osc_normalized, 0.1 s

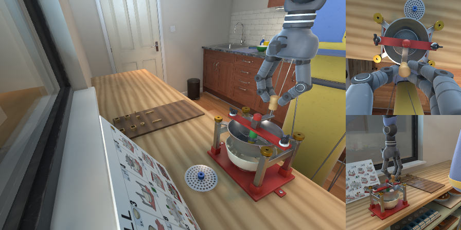R 549 45 248, 3 -1 -100, -8 -100 1, 17, tips 0 -20 176, 15 18 178, -15 19 177. Base. Camera 1030 261 455, -44 -75 -49, -84 54 -6

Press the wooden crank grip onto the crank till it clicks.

[0.000, 0.001, -0.007, 0.000, 0.000, 0.000, 0.98, 0.000, 0.000, 0.000, 0.000, 0.000, 0.000, 0.000, 0.000, 0.000, 0.000, 0.000, 0.000]
